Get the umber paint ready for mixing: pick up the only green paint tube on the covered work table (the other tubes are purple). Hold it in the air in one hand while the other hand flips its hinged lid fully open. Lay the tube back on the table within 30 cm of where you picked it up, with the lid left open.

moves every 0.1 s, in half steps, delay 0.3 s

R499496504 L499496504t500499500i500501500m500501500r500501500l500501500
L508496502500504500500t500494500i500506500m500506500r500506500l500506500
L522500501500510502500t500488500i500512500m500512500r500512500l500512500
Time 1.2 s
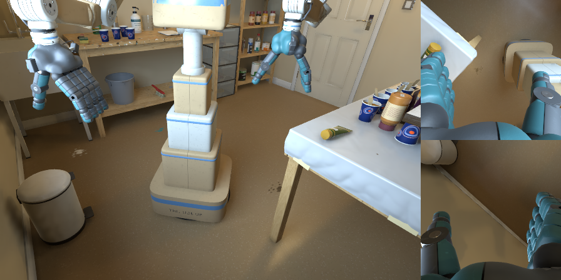C532 R396579414500600500599500484156t500404681i543593684m514593684r486593684l457593684e401520497 L571574472499600500401499515156t500597680i543407683m514407683r486407683l457407683e614519543

L548506499500518502500t500488500i500512500m500512500r500512500l500512500
L574512499501528504500t500490500i500511500m500511500r500511500l500511500
L593520498501534506500t500490500i500511500m500511500r500511500l500511500
L603528498499538504500t500490500i500511500m500511500r500511500l500511500
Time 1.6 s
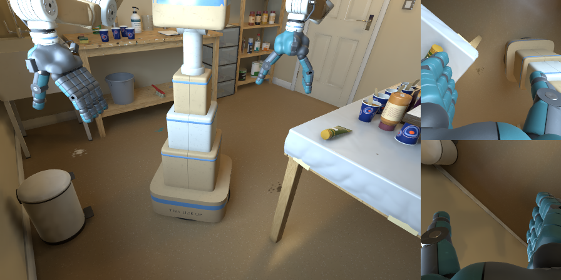C532 R396579414500600501599500484156t500404681i543593684m514593684r486593684l457593684e401520496 L574575472498600500402498521148t500589681i543415684m514415684r486415684l457415684e616516543

L603536498498538501500t500490499i500511500m500511500r500511500l500511500
L599544497498536501500t500491499i500511500m500511500r500511500l500511500
L597554499496536499500t500491499i500511500m500511500r500511500l500511500
L593560498495534497500t500490500i500511500m500511500r500511500l500511500
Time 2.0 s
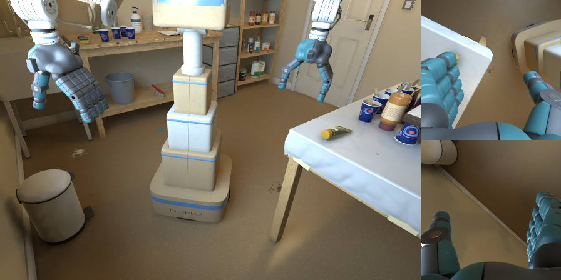C532 R396579414500600501599500484156t500404681i543593684m514593684r486593684l457593684e401520496 L595581470495600502412495547123t500577681i543429684m514429684r486429684l457429684e624500547

L591564499495532495500t500489500i500504500m500504500r500504500l500504500
L584568500498532493500t500490500i500504500m500504500r500504500l500504500
L577570498498530493500t500498500i500501500m500501500r500501500l500501500
L568566498496526493500t500492500i500505500m500505500r500505500l500505500
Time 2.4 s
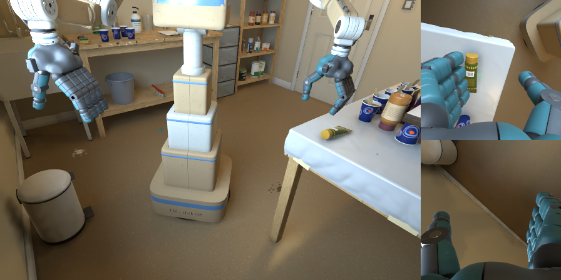C532 R396579414500600500599500484156t500404681i543593684m514593684r486593684l457593684e401520496 L617594469494600501428495569100t500567681i543442684m514442684r486442684l457442684e623503549

L551552502498520491500t500497500i500502500m500502500r500502500l500502500
L532536504498514493500t500493500i500502500m500502500r500502500l500502500
L514516501t500499500i500499500m500499500r500499500l500499500
L503504503499502496500
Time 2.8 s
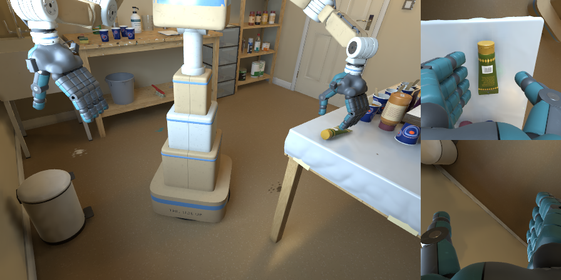C532 R396579414500600500599500484156t500404681i543593684m514593684r486593684l457593684e401520496 L634610468497600501444498583090t500560681i543445684m514445684r486445684l457445684e618514545

hold
hold
hold
hold
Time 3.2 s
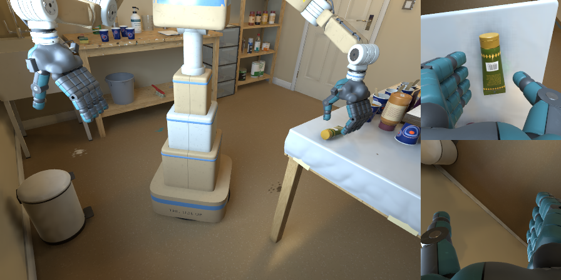C532 R396579414500600501599500484156t500404681i543593684m514593684r486593684l457593684e400520497 L637614468500600500449500586087t500557681i543445684m514445684r486445684l457445684e615518544

hold
L497492503
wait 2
L497494503
hold
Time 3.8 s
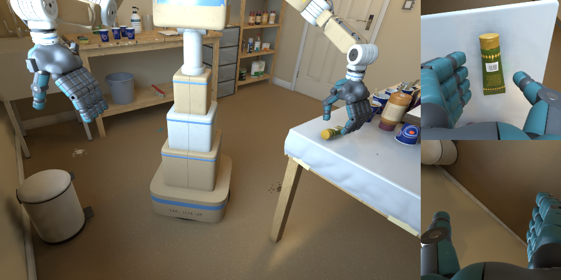C532 R396579414500600501599500484156t500404681i543593684m514593684r486593684l457593684e401520496 L637614468500600500448500586087t500557681i543445684m514445684r486445684l457445684e615518544

Lt500499500i500501500m500501500r500501500l500501500
L492500500t500493500i500507500m500507500r500507500l500507500
L485508494t500495500i500505500m500505500r500505500l500505500
L483520494i500501500m500501500r500501500l500501500
L487532495500498500500t500499500i500501500m500501500r500501500l500501500
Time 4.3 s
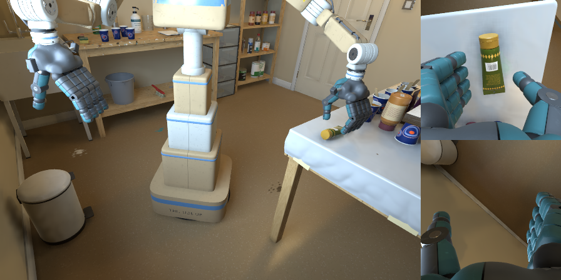C532 R396579414500600501599500484156t500404681i543593684m514593684r486593684l457593684e401520496 L637614468500600500448500586087t500557681i543445684m514445684r486445684l457445684e616518544

L492532498t500495500i500505500m500505500r500505500l500505500
L496524501
L499510504i500505500m500505500r500505500l500505500
Lt500496499i500502499m500502499r500502499l500502499
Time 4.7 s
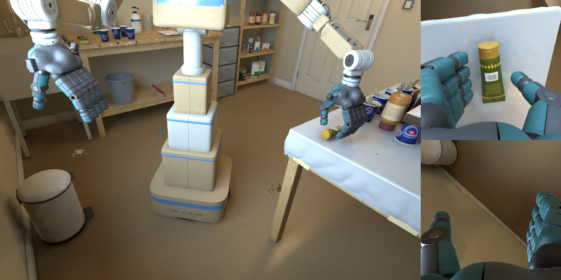C532 R396579414500600501599500484156t500404681i543593684m514593684r486593684l457593684e401520496 L634620466499600500448499585079t500553681i543449684m514449684r486449684l457449684e612522542

Lt500489498i500505499m500505499r500505499l500505499
Lt500499500i500501500m500501500r500501500l500501500
L498496501t500500501i500501500m500501500r500501500l500501500
L498500501t500502500
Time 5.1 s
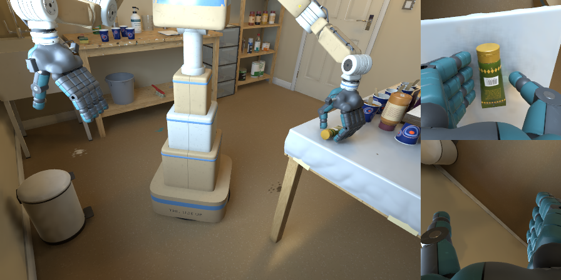C532 R396579414500600501599500484156t500404681i543593684m514593684r486593684l457593684e401520497 L634623466500600500448500585069t500549680i543454683m514454683r486454683l457454683e610525541

L500504502t500501500
L500506502
L500506502
L500506502
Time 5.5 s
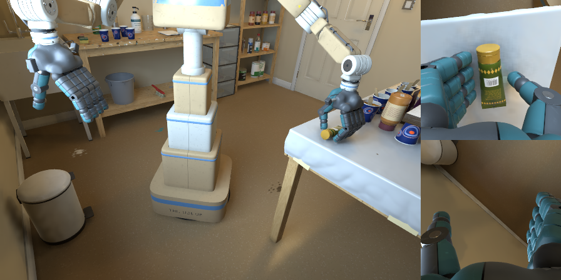C532 R396579414500600501599500484156t500404681i543593684m514593684r486593684l457593684e401520496 L633623466500600500448500585065t500547680i543456683m514456683r486456683l457456683e610525541

L497496503
hold
hold
hold
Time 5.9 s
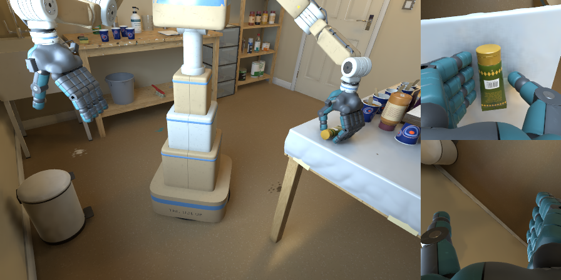C532 R396579414500600501599500484156t500404681i543593684m514593684r486593684l457593684e401520496 L634625466499600501448499585065t500547680i543456683m514456683r486456683l457456683e609526539

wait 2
L500494502t500497500i500503500m500503500r500503500l500503500
Lt500495500i500505500m500505500r500505500l500505500
L500494502
Lt500495500i500505500m500505500r500505500l500505500
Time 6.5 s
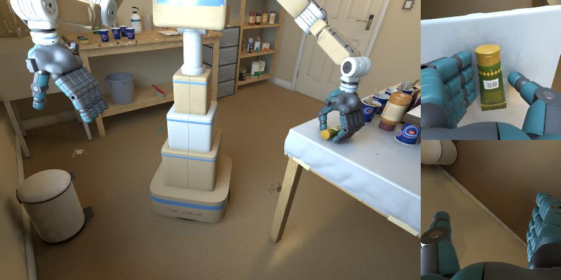C532 R396579414500600501599500484156t500404681i543593684m514593684r486593684l457593684e401520496 L633625466500600500448499585065t500547680i543456683m514456683r486456683l457456683e609526540

Lt500495500i500505500m500505500r500505500l500505500
Lt500495500i500505500m500505500r500505500l500505500
Lt500495500i500505500m500505500r500505500l500505500
Lt500495500i500505500m500505500r500505500l500505500
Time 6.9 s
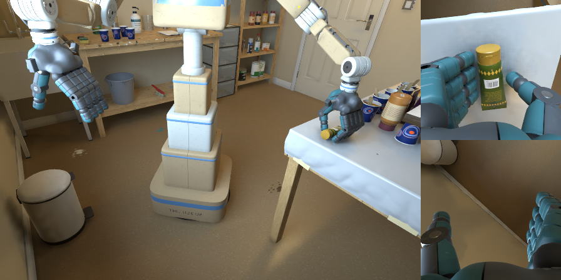C532 R396579414500600501599500484156t500404681i543593684m514593684r486593684l457593684e401520496 L634624466500600500448500585056t500543680i543461683m514461683r486461683l457461683e610526540

Lt500495500i500505500m500505500r500505500l500505500
Lt500500501i500505500m500505500r500505500l500505500
Lt500501500i500505500m500499500r500499500l500499500
Li500505500m500499500
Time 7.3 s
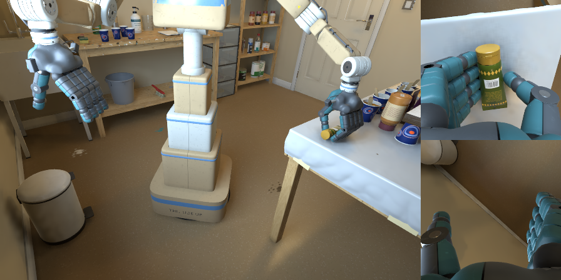C532 R396579414500600501599500484156t500404681i543593684m514593684r486593684l457593684e401520496 L634624466500600500448500585045t500538680i543467683m514467683r486467683l457467683e610526540

Li500505500
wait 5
Lt500496499i500502499m500502499r500502499l500502499
Lt500493498i500503499m500503499r500503499l500503499
Lt500490498i500504499m500504499r500504499l500504499
hold
hold
R502496507501508496500 L498484501t500493498i500504499
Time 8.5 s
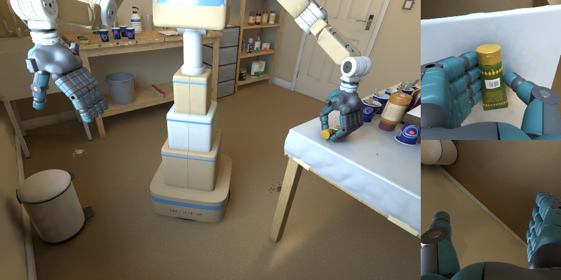C532 R396579414500600501599500484156t500404681i543593684m514593684r486593684l457593684e401520497 L634624466500600500448500585044t500539680i543469683m514469683r486469683l457469683e609526540

R510498511500520492500 L498470501
R517500516501536488500 L495450503t500494499
R523502524504550482500 L487436503500502502500
R526500527508560477500 L470430497498504508500
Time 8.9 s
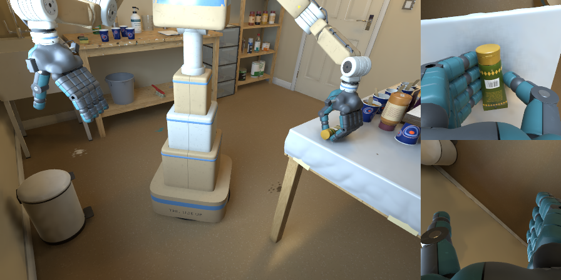C532 R397579414501600501598499482156t500404681i543593684m514593684r486593684l457593684e400520497 L633624466500600500448500585042t500537680i543469683m514469683r486469683l457469683e610525540

R528502527510564476500 L446432493499504514500
R531504526512564474500 L421438487498506518500
R533502526514564475500 L403442483496508524500t500494499
R531502526518562476500 L393446485495508528500
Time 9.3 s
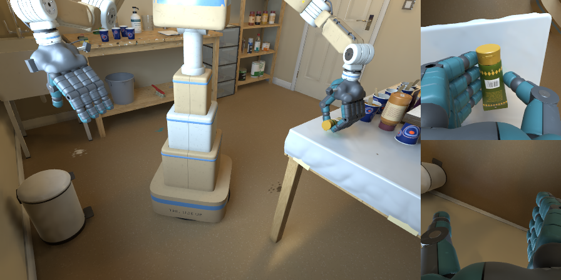C532 R402580418514599501585489448156t500404681i543593684m514593684r486593684l457593684e398523500 L630612466498600499449500586042t500538680i543470683m514470683r486470683l457470683e615518544

R531502526523562475500 L391448484495510528500
R533502526524562475500 L389452482495512528500
R533504526526560475500 L390452480493512527500
R531504526531558474500 L387454481493512527500
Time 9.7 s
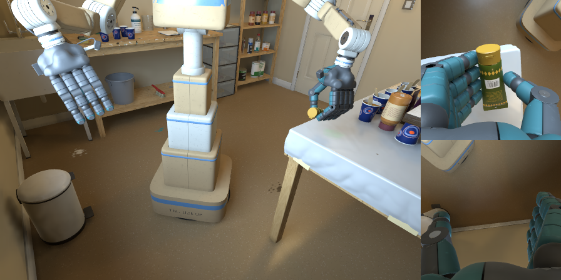C532 R410581423532595500547485413156t500404681i543593684m514593684r486593684l457593684e395528505 L610600462482598497454494589042t500538680i543470683m514470683r486470683l457470683e619512546

R531502526533556475500 L385456481493512529500
R530502528535556475500 L385458481493512529500
R533502526537554474500 L387462481493512527500
R531504526539552474500 L387464481493514527500
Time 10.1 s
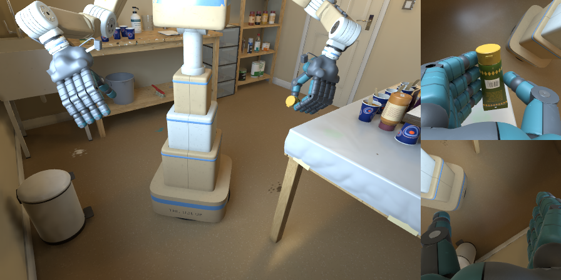C532 R418582428549587500500501400156t500404681i543593684m514593684r486593684l457593684e393532510 L586590458463593495464490593042t500538680i543470683m514470683r486470683l457470683e618513544

R531504526541552475500 L383464480491516529500
R531504526543550475500 L386468479492514527500
R533504526545548476500 L383470480492514527500
R533502526547544474500 L383472480492516527500
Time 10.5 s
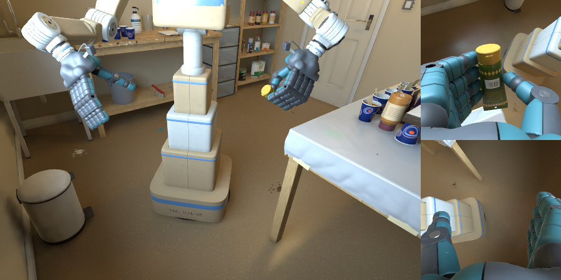C532 R425583433564577500462532413156t500404681i543593684m514593684r486593684l457593684e392537516 L561582454445583496476488596042t500538680i543470683m514470683r486470683l457470683e612522539

R531502526547542474500 L385474481492516527500
R531504526549540475500 L386478479490516526500
R533502524549538475500 L385480481490516526500
R538498521540530479500 L383482480490518526500
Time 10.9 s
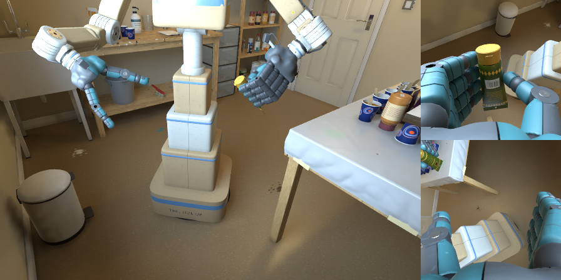C532 R433584438577564498444566449156t500404681i543593684m514593684r486593684l457593684e393542522 L535575449429570499490491599042t500538680i543470683m514470683r486470683l457470683e600535532

R544494515530522485500 L384484478488518526500
R548488507518512492500 L388488479488516524500
R546488505507504496500 L401490483491514520500
R536488503 L427492489494510515500
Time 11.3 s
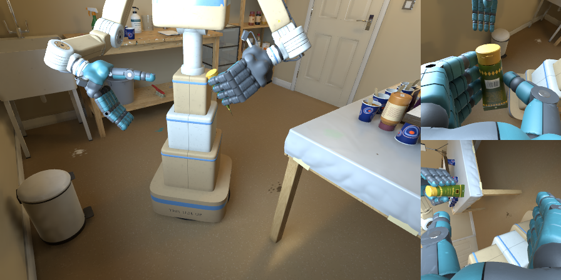C532 R441585443586550496449586492156t500404681i543593684m514593684r486593684l457593684e395546528 L509571445416554505504498600042t500538680i543470683m514470683r486470683l457470683e581546523

R522490501 L456494494496506509500
R512492503 L480494499
hold
L501496502
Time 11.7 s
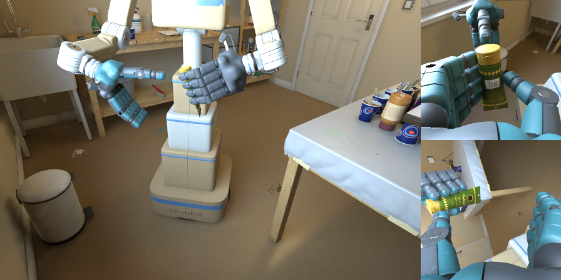C532 R450583443588547495453588503156t500404681i543593684m514593684r486593684l457593684e401549529 L487570441409540512516505599042t500538680i543470683m514470683r486470683l457470683e563550515

hold
hold
hold
R499494504 L501498502
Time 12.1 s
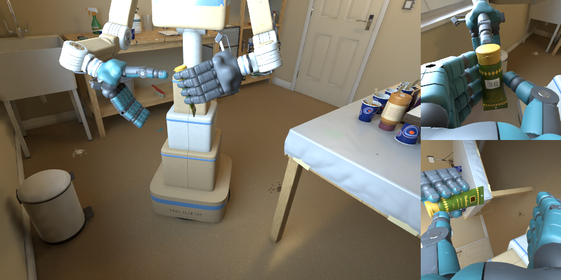C532 R452582443588547495453588503156t500404681i543593684m514593684r486593684l457593684e402549529 L484569440409539513517507598042t500538680i543470683m514470683r486470683l457470683e561550514

L501498502
hold
R499496504
hold
hold
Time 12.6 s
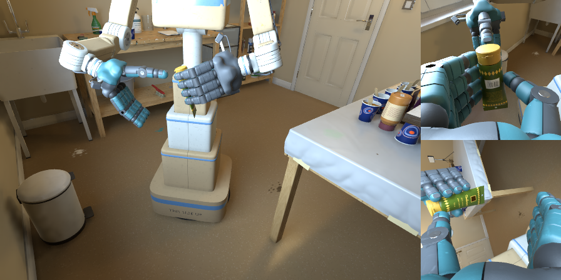C532 R452582443588547495453588503156t500404681i543593684m514593684r486593684l457593684e402549529 L485569440409539512516507598042t500538680i543470683m514470683r486470683l457470683e561550514

R504498501
R510500500
R520500501
R526500502
R522500501
R516498502
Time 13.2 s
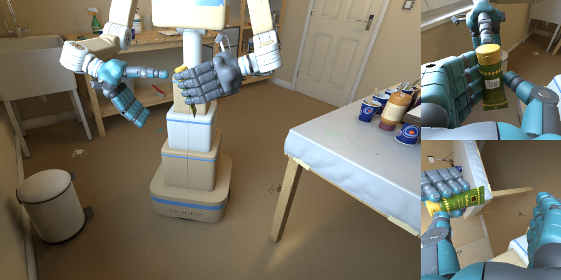C532 R453582443588547495453588503156t500404681i543593684m514593684r486593684l457593684e402549529 L485569440409539512516507598042t500538680i543470683m514470683r486470683l457470683e561550514

R510494502
R505494503
R501496502
hold
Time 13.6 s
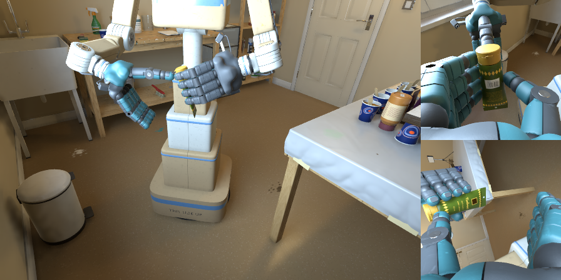C532 R458583443588547495453588503156t500404681i543593684m514593684r486593684l457593684e406550529 L485569440409539512516507598042t500538680i543470683m514470683r486470683l457470683e561550514

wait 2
R500494502
R501492502
R501490504
R499486504
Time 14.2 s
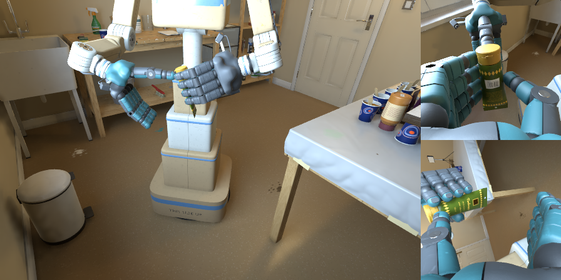C532 R459583442588547495453588503156t500404681i543593684m514593684r486593684l457593684e406550529 L485569440409539512516507598042t500538680i543470683m514470683r486470683l457470683e561550514

R497482503
R498480501
R501476502
R506472501
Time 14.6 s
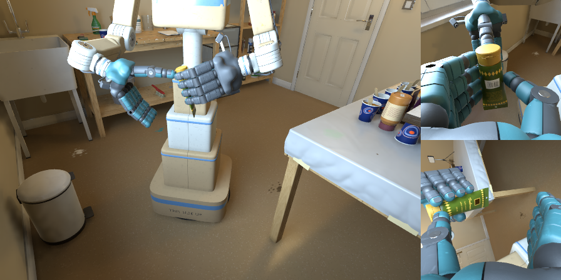C532 R459581443588547495453588503156t500404681i543593684m514593684r486593684l457593684e406550529 L485569440409539513516507598042t500538680i543470683m514470683r486470683l457470683e561550514

R514470501
R523470499
R529474499
R535478500
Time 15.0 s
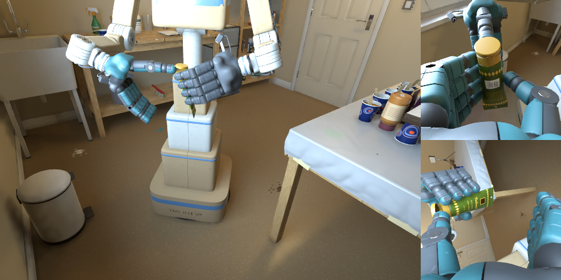C532 R459577442588547495453588503156t500404681i543593684m514593684r486593684l457593684e406550529 L485569440409539512516507598042t500538680i543470683m514470683r486470683l457470683e561550514

R537480501
R535484500
R531486499
R527490500
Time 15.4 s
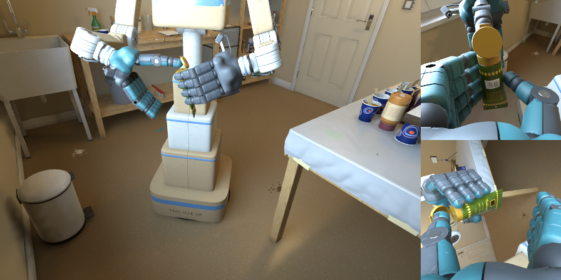C532 R466571442588547495453588503156t500404681i543593684m514593684r486593684l457593684e411550528 L485569440409539513516507598042t500538680i543470683m514470683r486470683l457470683e561550514

R522494501
R516498502
R512498501
R506496501
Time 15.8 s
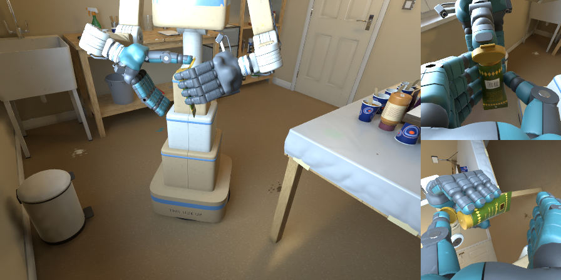C532 R473569441588547495453588503156t500404681i543593684m514593684r486593684l457593684e416549526 L485569440409539512516507598042t500538680i543470683m514470683r486470683l457470683e561550514

R501496502 Li500502500
hold
hold
R501498502
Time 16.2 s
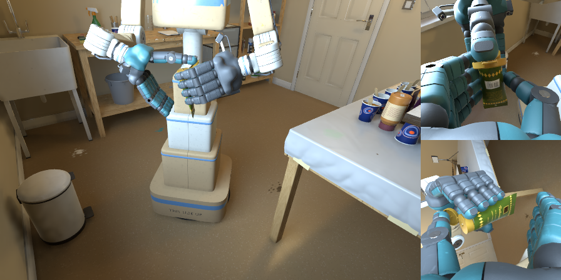C532 R476569440588547495453588503156t500404681i543593684m514593684r486593684l457593684e418549526 L485569440409539512516507598042t500538680i543470683m514470683r486470683l457470683e561550514

hold
R501498502
R501498502t500499500
L500496502498500500500
hold
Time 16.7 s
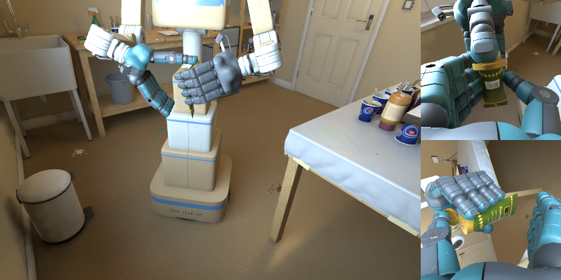C532 R476569440588547495453588503156t500404681i543593684m514593684r486593684l457593684e419549526 L485569440409539512516507598042t500538680i543470683m514470683r486470683l457470683e561550514

R499498504
L497496503
Rt500501500
hold
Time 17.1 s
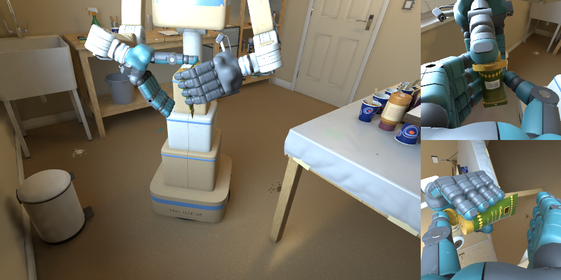C532 R477569440588547495453588503156t500403680i543593684m514593684r486593684l457593684e419549526 L485569440409539512516507598042t500538680i543470683m514470683r486470683l457470683e561550514

R491496504
R476496505
R455498508
R432500510
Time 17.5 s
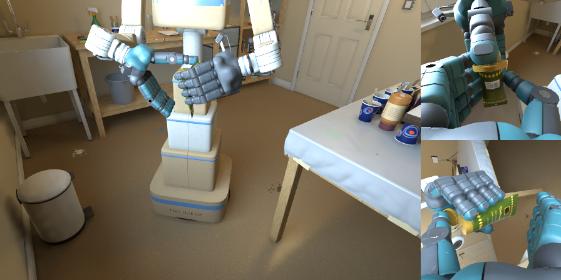C532 R477570440588547495453588503156t500403680i543593684m514593684r486593684l457593684e419549526 L485569440409539512516508598042t500538680i543470683m514470683r486470683l457470683e561550514

R417502511 L507496506500498498500
R413506510 L523498508501496494500
R416514509 L550500514505492489500
R416526509 L580502519508488483500
